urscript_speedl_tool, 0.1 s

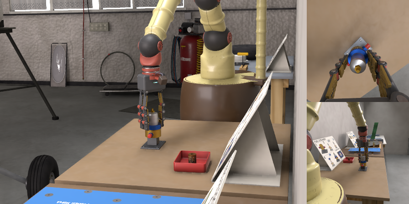R -15 441 1792, 0 100 0, -85 0 -53, 57. Camera 527, -1 20 98, 100 3 0

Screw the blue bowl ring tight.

speedl(in_tool([0.000, 0.000, 0.000, -0.02, -0.06, 1.40]), a=5)
rq_move(166)
